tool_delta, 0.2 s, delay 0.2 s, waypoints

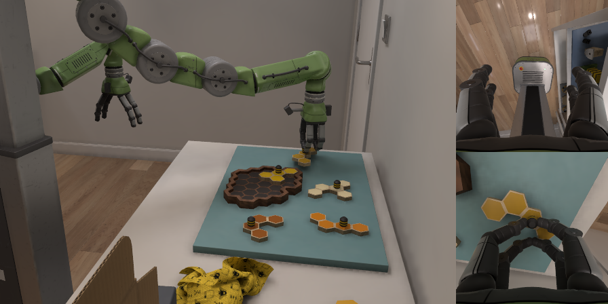R 260 519 1343, 0 100 0, -10 0 100, 11, tips 19 -13 145, 18 14 146, -18 5 142, -18 -5 143. L -374 482 1513, 0 100 0, 91 0 -41, 126, tips 18 74 147, 18 -74 147, -18 -74 147, -18 74 147. Base. Camera 579, 0 37 93, 100 0 0

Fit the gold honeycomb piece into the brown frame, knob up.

R532483470501500500489t500517493i500474488m500484492r500517491 L500500500500500500500 B500500500
